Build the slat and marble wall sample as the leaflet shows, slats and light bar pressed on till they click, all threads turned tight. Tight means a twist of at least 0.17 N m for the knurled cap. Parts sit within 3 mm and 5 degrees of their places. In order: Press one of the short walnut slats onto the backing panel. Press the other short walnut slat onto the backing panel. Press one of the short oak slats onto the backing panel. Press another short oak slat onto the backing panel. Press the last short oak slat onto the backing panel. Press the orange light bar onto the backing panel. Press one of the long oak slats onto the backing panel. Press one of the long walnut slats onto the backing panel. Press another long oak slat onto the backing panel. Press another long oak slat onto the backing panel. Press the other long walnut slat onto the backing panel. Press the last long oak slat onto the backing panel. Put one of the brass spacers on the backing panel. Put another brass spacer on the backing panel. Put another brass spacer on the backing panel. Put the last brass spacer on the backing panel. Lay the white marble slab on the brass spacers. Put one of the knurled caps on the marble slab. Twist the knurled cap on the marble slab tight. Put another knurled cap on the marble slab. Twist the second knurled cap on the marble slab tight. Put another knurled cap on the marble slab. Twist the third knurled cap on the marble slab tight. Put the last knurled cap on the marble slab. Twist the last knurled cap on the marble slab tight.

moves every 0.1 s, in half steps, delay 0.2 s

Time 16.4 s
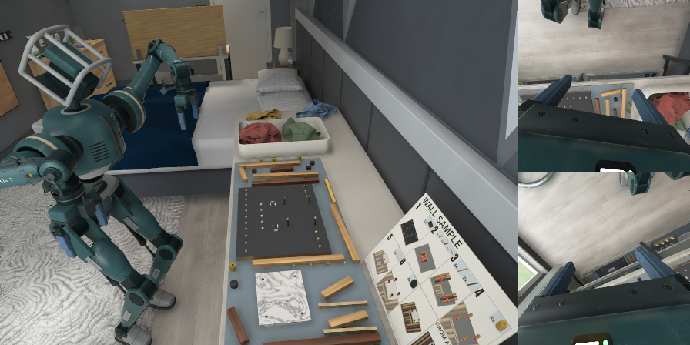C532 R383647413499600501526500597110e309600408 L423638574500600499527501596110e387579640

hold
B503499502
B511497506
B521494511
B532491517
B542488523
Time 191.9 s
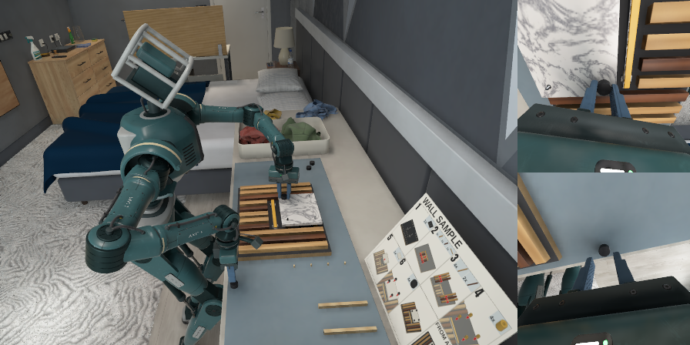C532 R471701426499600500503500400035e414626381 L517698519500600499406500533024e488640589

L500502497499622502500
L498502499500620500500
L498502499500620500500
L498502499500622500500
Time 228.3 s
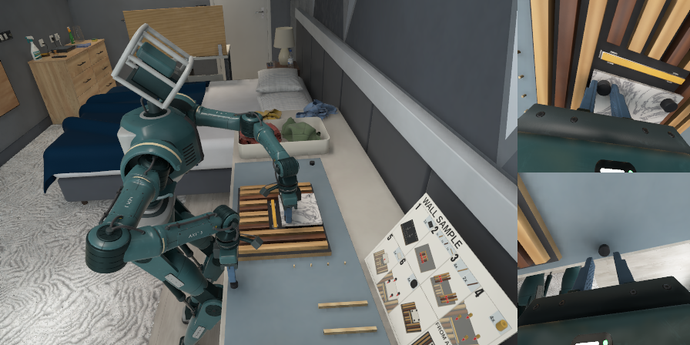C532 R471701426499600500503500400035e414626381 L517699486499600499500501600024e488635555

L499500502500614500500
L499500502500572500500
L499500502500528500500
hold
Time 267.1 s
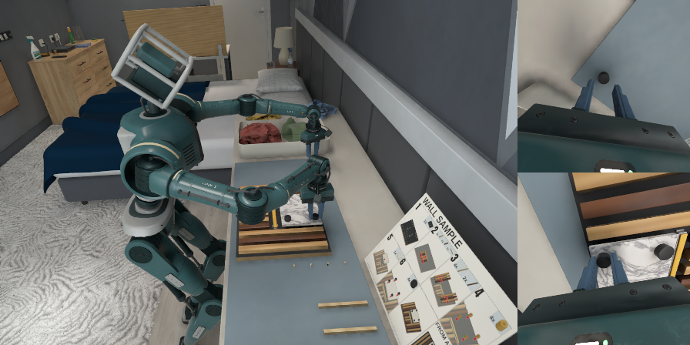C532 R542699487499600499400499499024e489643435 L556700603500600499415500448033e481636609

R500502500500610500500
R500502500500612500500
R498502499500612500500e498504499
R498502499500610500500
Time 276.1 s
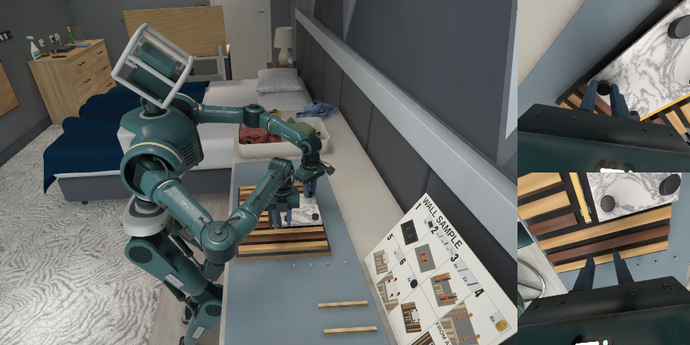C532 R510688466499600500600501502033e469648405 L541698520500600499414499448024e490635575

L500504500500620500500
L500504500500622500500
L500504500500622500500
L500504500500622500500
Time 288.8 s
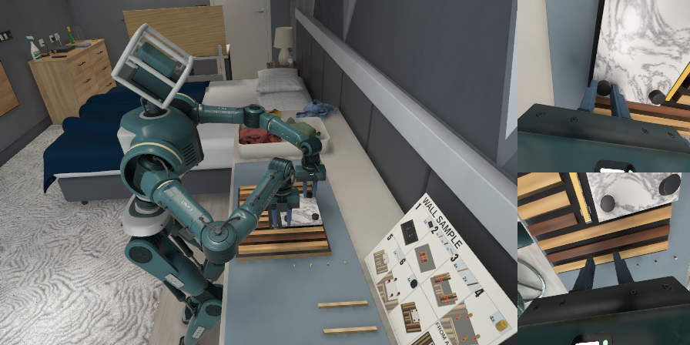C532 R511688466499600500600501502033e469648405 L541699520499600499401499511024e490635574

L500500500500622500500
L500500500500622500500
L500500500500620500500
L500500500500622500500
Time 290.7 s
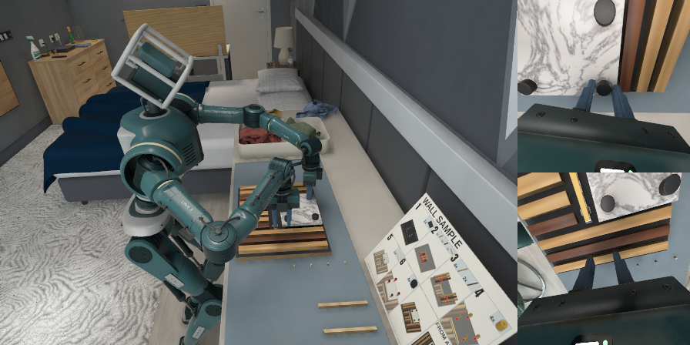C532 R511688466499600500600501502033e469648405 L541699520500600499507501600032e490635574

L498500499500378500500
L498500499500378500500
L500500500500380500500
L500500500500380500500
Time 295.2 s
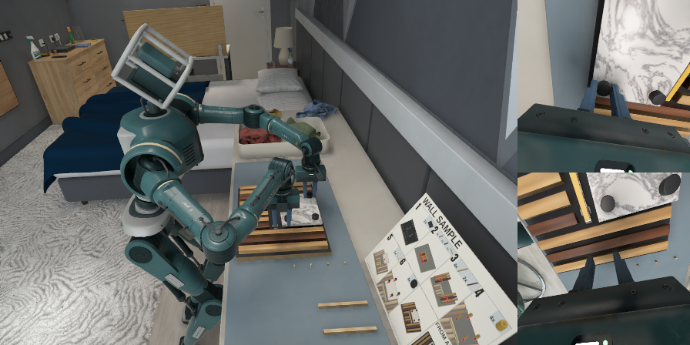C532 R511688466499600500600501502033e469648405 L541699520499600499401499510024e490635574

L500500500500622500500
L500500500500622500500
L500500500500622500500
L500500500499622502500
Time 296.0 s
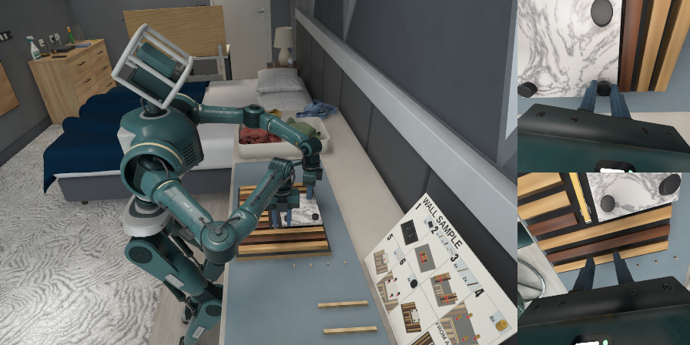C532 R510688466499600500600501502033e469648405 L541699520499600499532501595024e490635574

L500500500500504500500
hold
L500500500500500500510
L500500500500500500508
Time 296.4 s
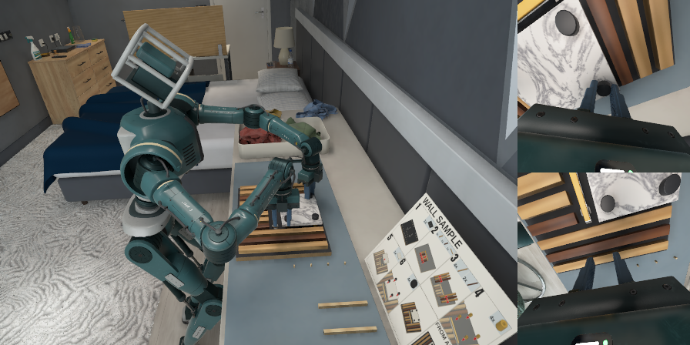C532 R510688466499600500600501502033e469648405 L541699520499600499560501580024e490635574

hold
hold
L500500500500492500500
L500500500500454500500
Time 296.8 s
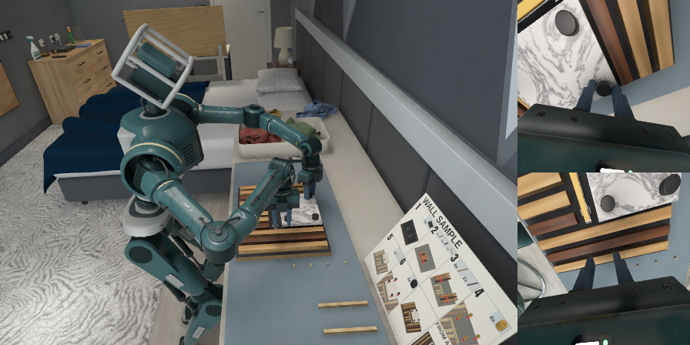C532 R511688466499600500600501502033e469648405 L541699520499600499561501580032e490635574

L500500500500412500500
L500500500500392500500
L500500500500388500500
L500500500500386500500
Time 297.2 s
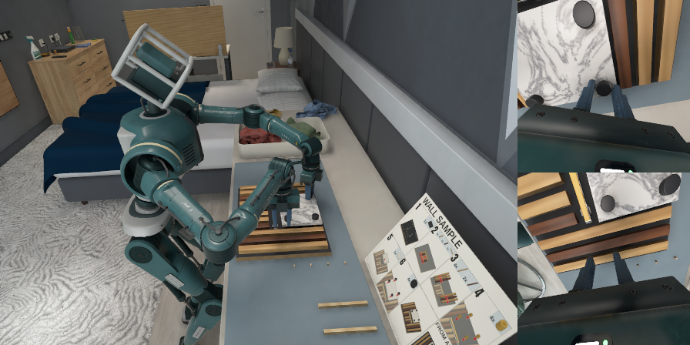C532 R511688466499600500600501502033e469648405 L541699520499600499531501595032e490635574

L500500500500386500500
L500500500500388500500
L500500500500388500500
L500500500500386500500
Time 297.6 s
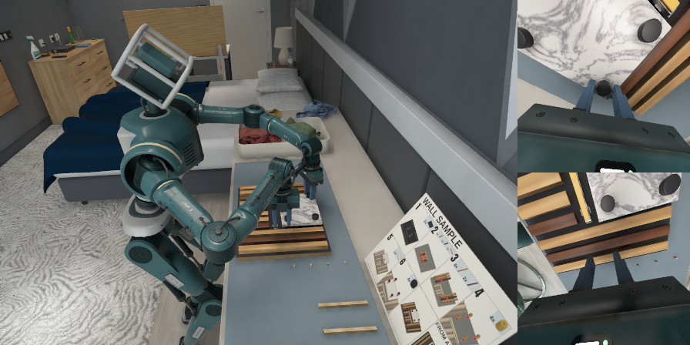C532 R511688466499600500600501502033e469648405 L541699520499600499451500587032e490635574

L500500500500388500500
L500500500500388500500
L500500500500388500500
L500500500500386500500
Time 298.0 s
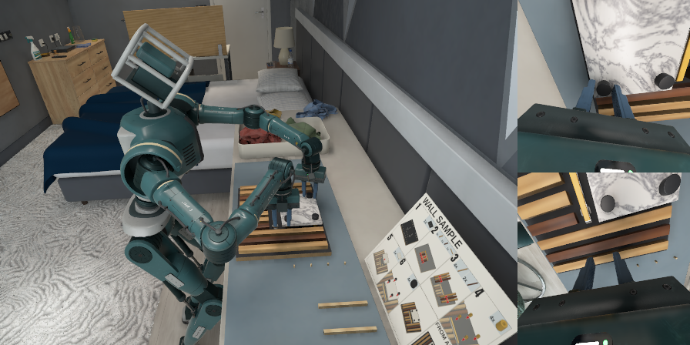C532 R511688466499600500600501502033e469648405 L541699520499600499403499522032e490635574

L500500500501386498500
L500500500501386498500
L500498500500388500500
L500498500500388500500
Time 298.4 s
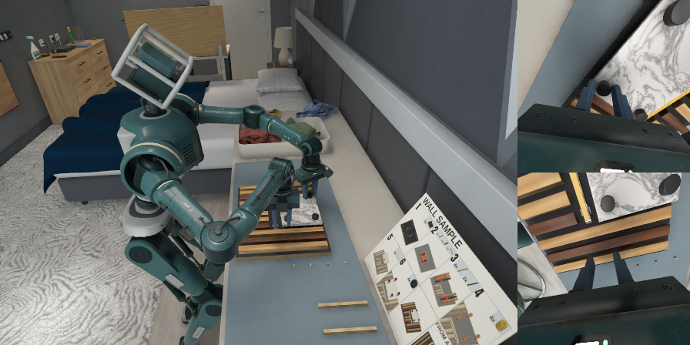C532 R511688466499600500600501502033e469648405 L541699520499600499418499443032e490636574

L500500500500386500500
L498502499500388500500
L500500500500388500500
L500500500500388500500
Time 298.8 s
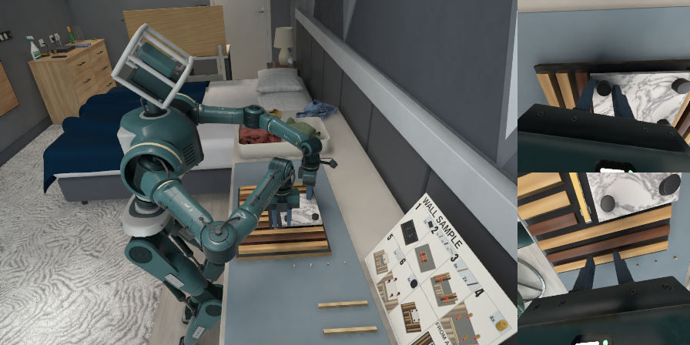C532 R511688466499600500600501502033e469648405 L541699520499600499488499401032e490636574

L500500500500394500468
L500500500500434500500
L500500500500476500500
hold
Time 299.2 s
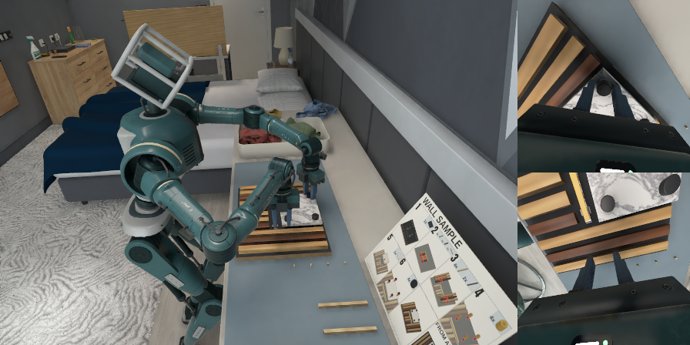C532 R510688466499600500600501502033e469648405 L541699520499600499564500423032e490636574

hold
hold
L500500500500550500500
L500500500500598500500
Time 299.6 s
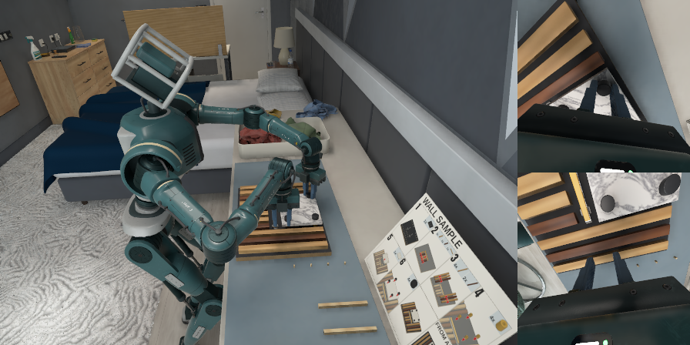C532 R511688466499600500600501502033e469648405 L541699520499600499572500430024e490636574

L500500500500616500500
L500500500500618500500
L500500500500620500500
L500500500500620500500
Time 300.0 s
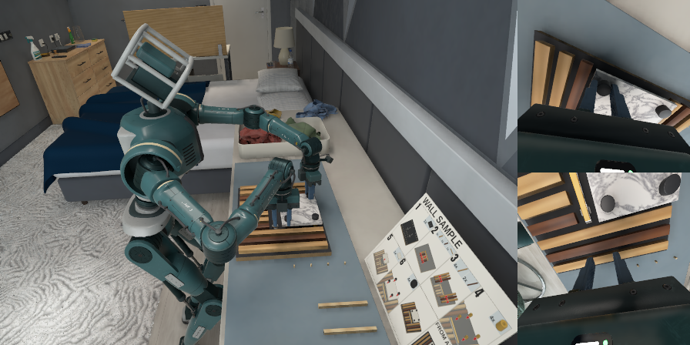C532 R510688466499600500600501502033e469648405 L541699520499600499512499401024e490636574

L500500500500620500500
L500500500500618500500
L500500500500620500500
L500500500500620500500
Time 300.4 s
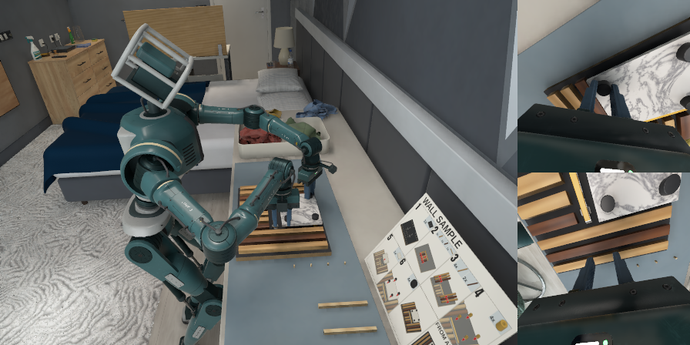C532 R511688466499600500600501502033e469648405 L541699520499600499431499427024e490636574

L500500500500620500500
L500500500500620500500
L500500500500618500500
L500500500500620500500
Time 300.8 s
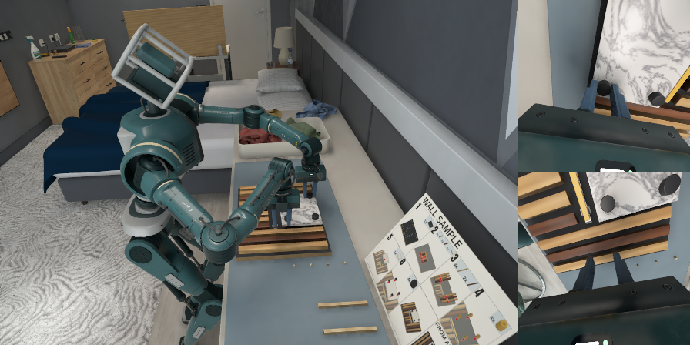C532 R511688466499600500600501502033e469648405 L541699520499600499400499507024e490635574

L500500500500620500500
L500500500500622500500
L500500500500620500500
L500500500502614501500
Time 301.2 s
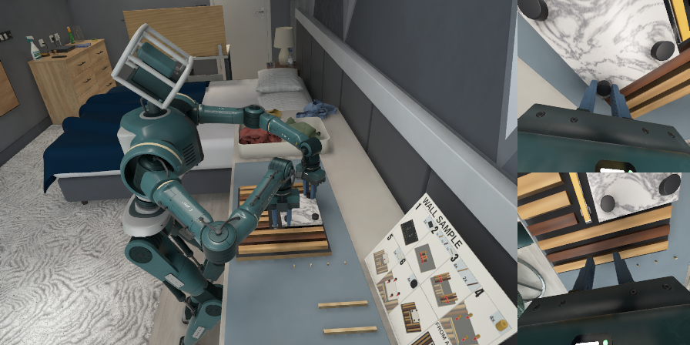C532 R510688466499600500600501502033e469648405 L541699520500600499441501581024e490635574

L500500500502582501500
L500500500500544500500
hold
L500500500500504500500
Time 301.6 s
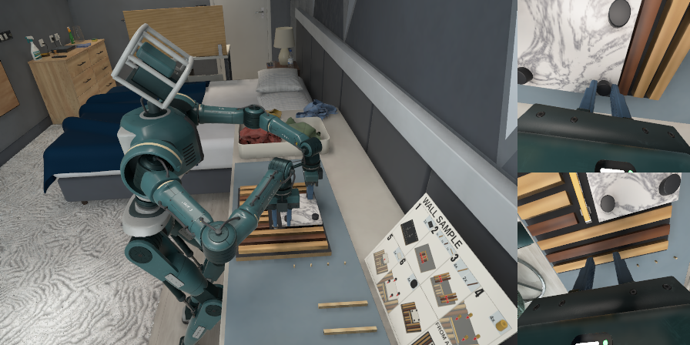C532 R511688466499600500600501502033e469648405 L541699520499600499506501600024e490635574

hold
hold
L500500500500500500510
L500500500500500500509
hold
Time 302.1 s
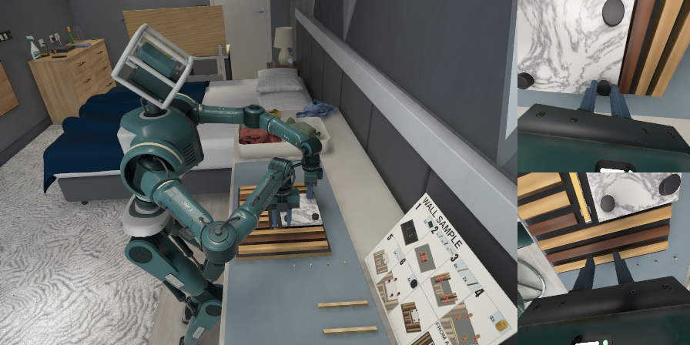C532 R511688466499600500600501502033e469648405 L541699520500600499509501600024e490635574

hold
R495496490500500500540 L499488502
R482488474500500500540 L499462502
R468480454500500500540 L485438511500500500540
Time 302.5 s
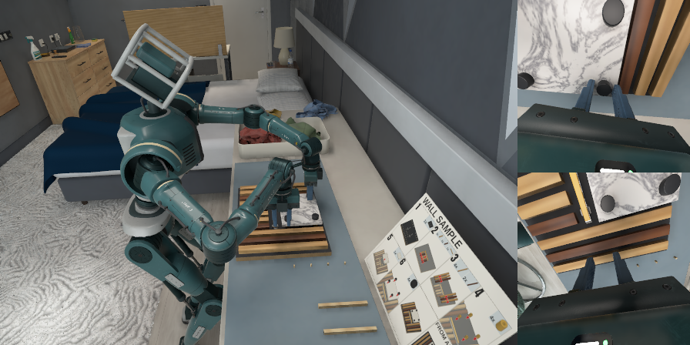C532 R510688466499600500600501502033e469648405 L541699520500600499509501600033e490635574

R456474438500500500536 L464426530500500500540
R446468427 L443430551500500500540
R443464422 L427442566499500502537
R443464419 L416456576
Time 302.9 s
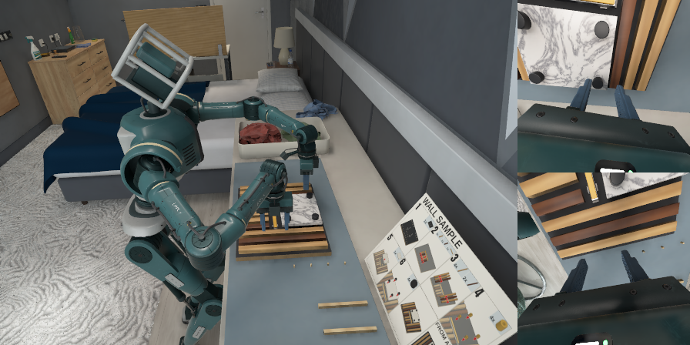C532 R503683455500600500600500502066e461645398 L536686524500600499510501600047e490629581

R444466420 L414466579
R451470431 L411474579
R460476445 L410478581502500501500
R475484465 L410482581
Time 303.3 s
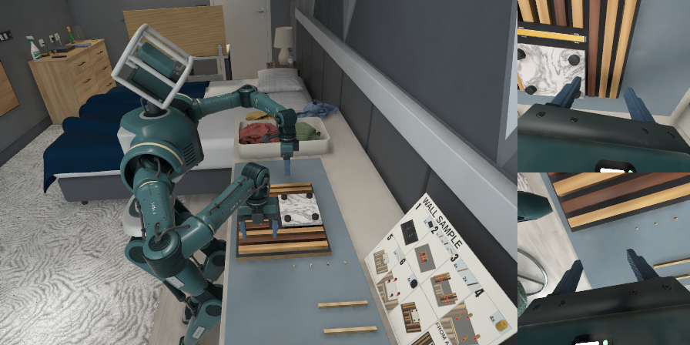C532 R491676439500600500600500502080e442636386 L519676540501600499510501600080e484624604

L408486582
L410492581e424496585
R500500500 L411494579e418494577
L423496568
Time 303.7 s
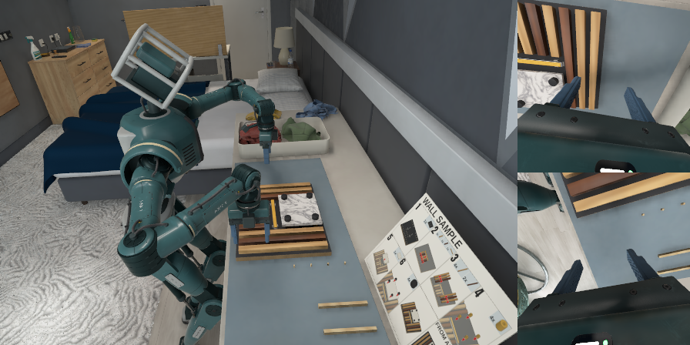C532 R487673433499600501600501502080e432631383 L500673557501600499510500600080e471622624

L436500556
L457500537
L481500516
hold
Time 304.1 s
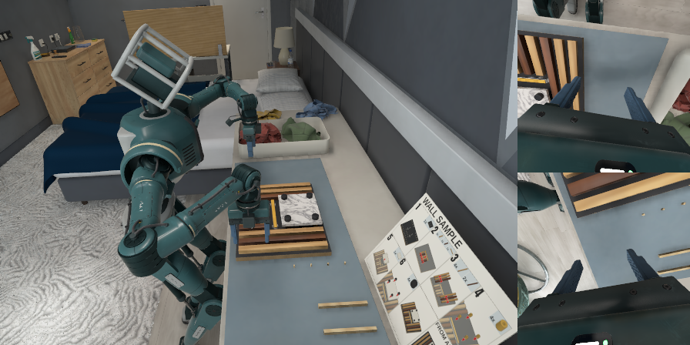C532 R486673432499600500600501502080e432631383 L485672571501600500510500600080e454622639

hold
hold
R500500500
hold
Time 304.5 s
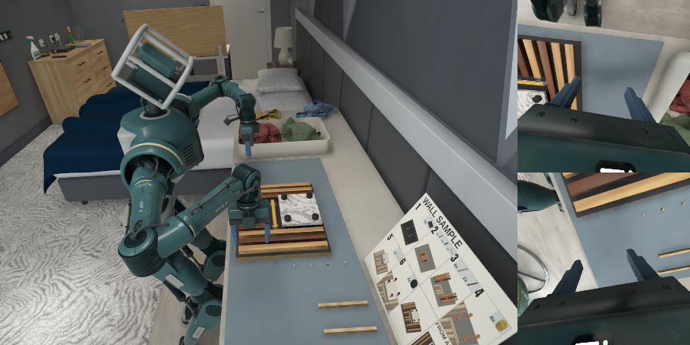C532 R486673432499600500600501501080e432631383 L484672572501600500510500600080e452623640

hold
hold
hold
hold
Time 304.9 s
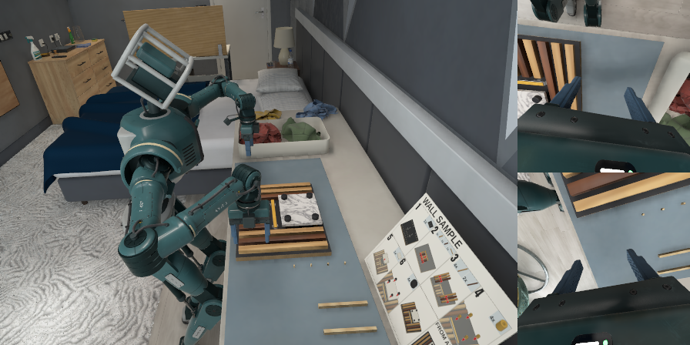C532 R486673432499600500600501502080e432631383 L484672572500600500510500600080e452623640

hold
hold
hold
hold
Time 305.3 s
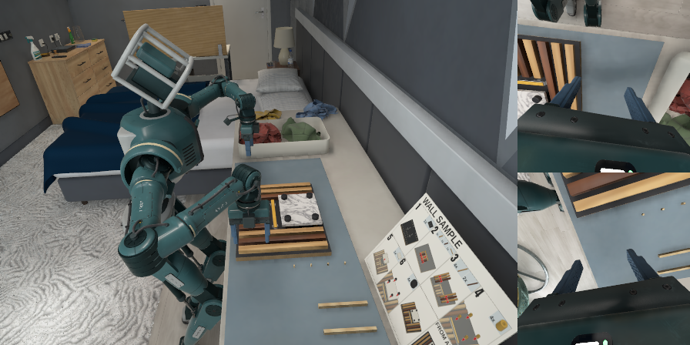C532 R486673432499600500600501501080e432631383 L484672572500600500510500600080e452623640

done
